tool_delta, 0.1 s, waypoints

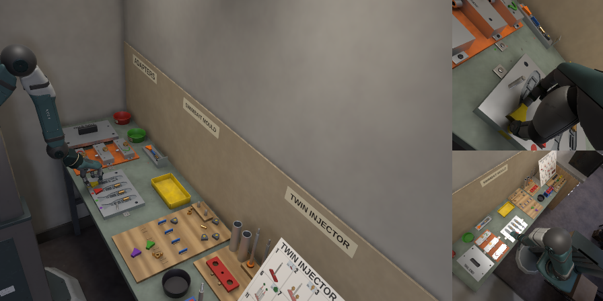R -439 1036 1177, 6 100 -6, 81 -1 59, 16, tips 15 26 124, 15 68 125, 7 45 63. Base. Camera 1069, 7 57 82, 99 -12 0

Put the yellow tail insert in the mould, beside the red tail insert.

R500500500500500500499t500499500i500501500m500500500 B500500500
